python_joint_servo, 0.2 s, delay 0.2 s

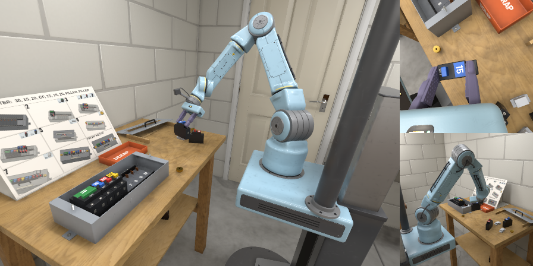R joints 50 33 49 128 43 30 49, 489 45 1057, 27 66 -70, 93 -37 0, 43. Torso joints 595. Camera 104 747 1325, 35 -86 -37, -91 -40 6
arm.servo_j([0.878, 0.577, 0.849, 2.235, 0.758, 0.529, 0.856])
arm.gripper.move(0.043)
torso.move(0.595)

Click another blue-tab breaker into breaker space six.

arm.servo_j([0.574, 0.622, 0.829, 2.138, 0.774, 0.461, 0.980])
arm.gripper.move(0.034)
